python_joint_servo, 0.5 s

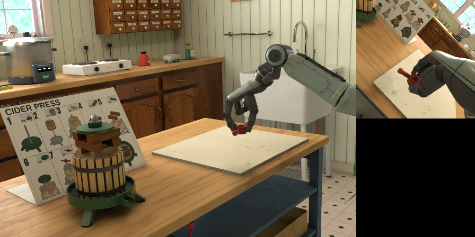R joints 62 -6 125 8 -83 -12, 323 -356 133, -1 -1 -100, 66 -75 0, 28, tips 19 32 148, 31 79 150, 8 78 149, -13 51 67. Torso joints 703. Base. Camera 967 839 482, -33 -92 -23, -94 35 -5
arm.servo_j([1.076, -0.101, 2.182, 0.132, -1.448, -0.206])
arm.gripper.move(0.028)
arm.move_thumb(0.019, 0.032, 0.148)
arm.move_index(0.031, 0.079, 0.150)
arm.move_middle(0.008, 0.078, 0.149)
arm.move_ring(-0.013, 0.051, 0.067)
torso.move(0.703)
base.move(0.000, 0.000, 0.000)

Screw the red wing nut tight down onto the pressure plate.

arm.servo_j([0.870, 0.093, 2.105, 0.223, -1.587, -0.298])
arm.gripper.move(0.013)
arm.move_thumb(0.021, 0.051, 0.143)
arm.move_index(0.030, 0.070, 0.147)
arm.move_middle(0.008, 0.071, 0.147)
